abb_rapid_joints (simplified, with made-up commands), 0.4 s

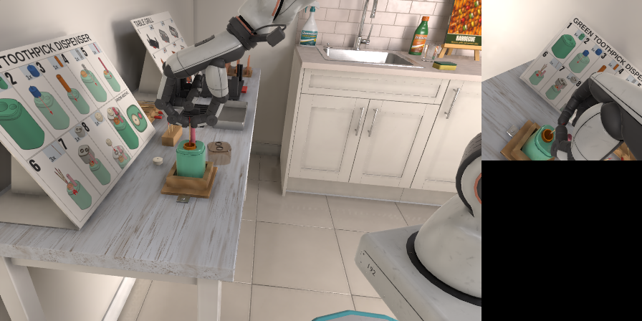R joints 54 -1 120 38 45 -89, 466 -334 950, 11 -1 -99, 98 -17 11, 0, tips 24 55 154, 27 76 157, 9 62 103, -14 57 92, -30 56 83. Torso joints 411. Camera 544 266 1208, -27 -84 -48, -96 27 6
MoveAbsJ [53.6,-1.4,119.9,37.9,45.3,-88.7], v10, fine, tool0;
g_MoveTo 0.0;
Set_thumb [24.3,54.5,154.4];
Set_index [26.6,75.6,156.5];
Set_middle [9.4,61.6,102.7];
Set_ring [-14.0,57.2,91.5];
Set_little [-30.3,55.9,82.6];
Set_torso [411.0];

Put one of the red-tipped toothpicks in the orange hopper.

MoveAbsJ [54.0,0.4,121.3,42.0,43.0,-92.7], v60, fine, tool0;
Set_thumb [24.4,54.9,153.8];
Set_index [26.5,75.8,156.9];
Set_middle [9.3,61.5,102.5];
Set_ring [-14.1,57.4,91.6];
Set_little [-30.0,55.8,82.5];
